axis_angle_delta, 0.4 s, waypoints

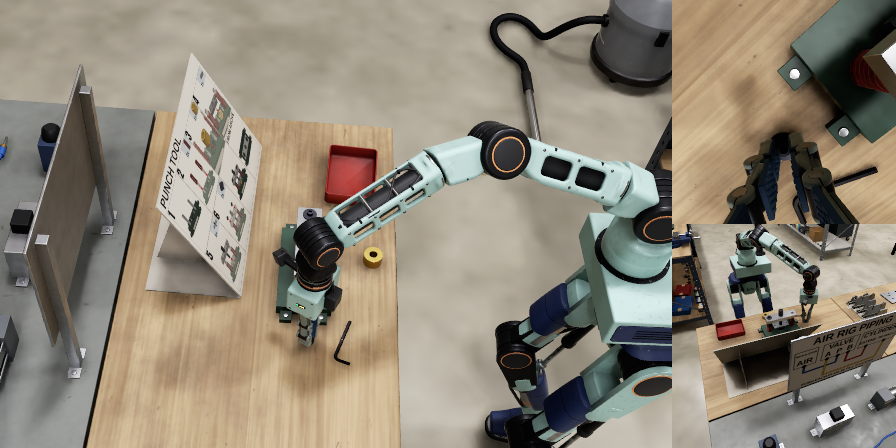R 671 159 936, 0 0 -100, -46 -89 0, 13. Base. Camera 739 1086 2410, -6 -63 -77, -100 0 8

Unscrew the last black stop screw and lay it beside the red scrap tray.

position: 0.0 0.0 -0.1; rotation: -0.96 -0.04 -0.27 0.1; gripper: 2.8
